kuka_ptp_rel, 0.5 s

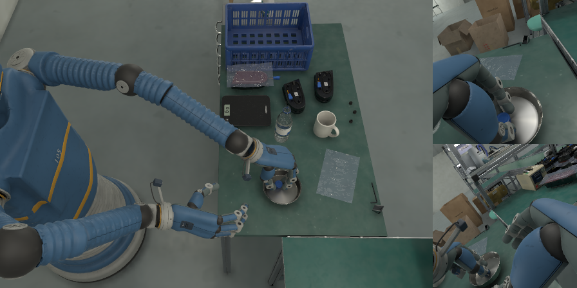R joints 136 25 20 122 3 48 37, 782 -170 921, 57 67 -47, 76 -64 1, 101, tips 26 11 198, 37 138 199, 7 138 199, -22 138 194. L joints 105 -15 25 37 -54 -38 68, 979 -54 790, 9 -18 -98, -96 -27 -4, 21, tips 27 -50 197, 41 -94 199, 11 -99 200, -19 -69 90. Torso joints 91. Camera 797 -665 2124, -4 51 -86, 100 2 -4

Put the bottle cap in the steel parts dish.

L: PTP_REL {A1 -0.08, A2 -0.04, A3 -0.07, A4 -0.06, A5 0.04, A6 0.03, A7 0.01}
L: GRIP(30.6)
L: SET_thumb({thumb_x -0.1, thumb_y 13.9, thumb_z 2.1})
L: SET_index({index_x 0.6, index_y -8.2, index_z 0.7})
L: SET_middle({middle_x 0.8, middle_y -13.6, middle_z 3.3})
